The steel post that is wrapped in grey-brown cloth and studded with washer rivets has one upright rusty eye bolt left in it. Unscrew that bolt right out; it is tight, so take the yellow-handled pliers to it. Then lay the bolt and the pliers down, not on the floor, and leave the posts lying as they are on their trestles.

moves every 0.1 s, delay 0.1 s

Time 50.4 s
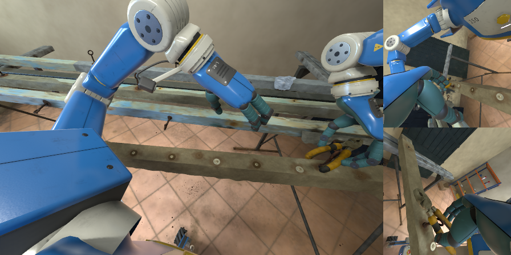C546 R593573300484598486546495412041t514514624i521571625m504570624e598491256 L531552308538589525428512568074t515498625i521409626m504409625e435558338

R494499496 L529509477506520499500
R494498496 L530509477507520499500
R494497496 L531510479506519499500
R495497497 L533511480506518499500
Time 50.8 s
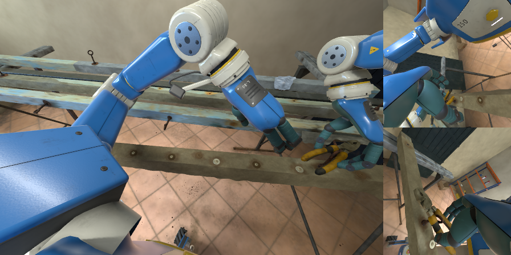C546 R591574299484598486546495411041t514514624i521571625m504570624e597491256 L543556299546587521449506586074t515498625i521409626m504409625e452560342

R497498498 L534512484504515499500
L535512487503511499500
L534512493502506499500
L532511497
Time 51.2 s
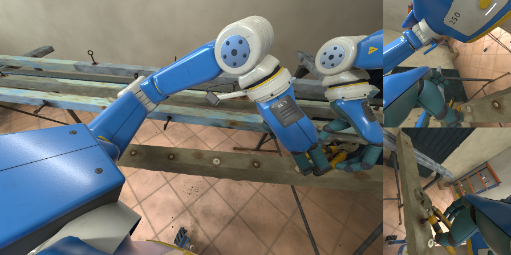C546 R589574298484598486546495411041t514514624i521571625m504570624e597490256 L557561293550585515469501595074t515498625i521409626m504409625e468562342

L530511499
L527510500500500500500
L518507499
hold
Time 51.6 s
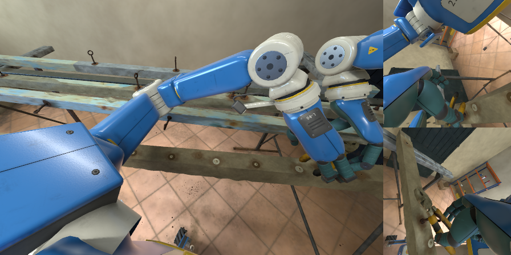C546 R589574298484598486546495411041t514514624i521571625m504570624e597490256 L568565292550585515471500596074t515498625i521409626m504409625e478563340

hold
hold
hold
hold
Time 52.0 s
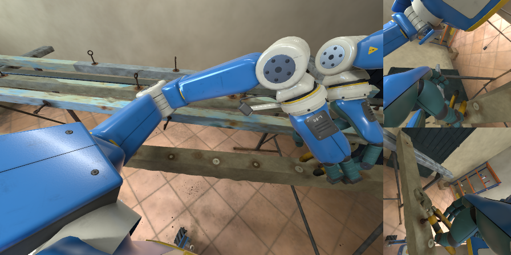C546 R589574298484598486546495411041t514514624i521571625m504570624e597490255 L572567292550585515471500596074t515498625i521409626m504409625e479563340

Rt501527494m501494498
R498497500 L497498500
hold
hold
R498498500
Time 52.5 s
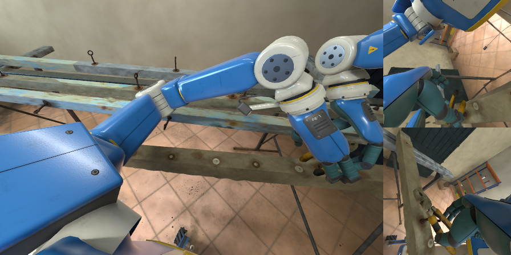C546 R589574298484598486546495411041t514515624i521571625m505571624e597490256 L571567292550585515471500596074t515498625i521409626m504409625e479564340

hold
hold
L503505501
L507512502
